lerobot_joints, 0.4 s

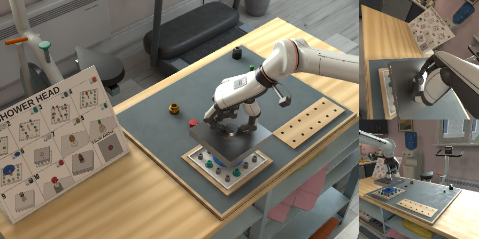R joints -7 -8 112 13 55 -66, 540 152 989, 1 -2 -100, 72 69 -1, 19, tips 24 38 154, 25 94 156, 9 64 89, -15 61 80, -31 59 72. Torso joints 373. Base. Camera -119 938 2008, 54 -48 -69, -67 -75 0
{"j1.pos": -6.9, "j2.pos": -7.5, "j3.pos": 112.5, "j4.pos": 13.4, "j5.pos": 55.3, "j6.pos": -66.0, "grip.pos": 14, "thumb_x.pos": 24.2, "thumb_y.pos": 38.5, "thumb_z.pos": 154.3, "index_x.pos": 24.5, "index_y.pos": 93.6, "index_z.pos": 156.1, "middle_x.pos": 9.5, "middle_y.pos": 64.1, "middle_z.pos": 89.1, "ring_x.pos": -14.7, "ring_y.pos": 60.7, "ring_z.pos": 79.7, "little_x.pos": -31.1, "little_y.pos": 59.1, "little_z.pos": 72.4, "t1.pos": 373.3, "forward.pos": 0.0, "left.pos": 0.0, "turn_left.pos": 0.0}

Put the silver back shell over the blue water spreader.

{"j1.pos": -8.2, "j2.pos": -7.0, "j3.pos": 115.6, "j4.pos": 16.2, "j5.pos": 51.7, "j6.pos": -66.8, "grip.pos": 3, "thumb_x.pos": 25.2, "thumb_y.pos": 49.7, "thumb_z.pos": 150.5, "index_x.pos": 26.5, "index_y.pos": 83.1, "index_z.pos": 152.3, "middle_x.pos": 9.6, "middle_y.pos": 63.5, "middle_z.pos": 89.4, "ring_x.pos": -14.6, "ring_y.pos": 60.5, "ring_z.pos": 79.8, "little_x.pos": -29.9, "little_y.pos": 58.2, "little_z.pos": 72.8, "t1.pos": 373.4, "forward.pos": 0.0, "left.pos": 0.0, "turn_left.pos": 0.0}
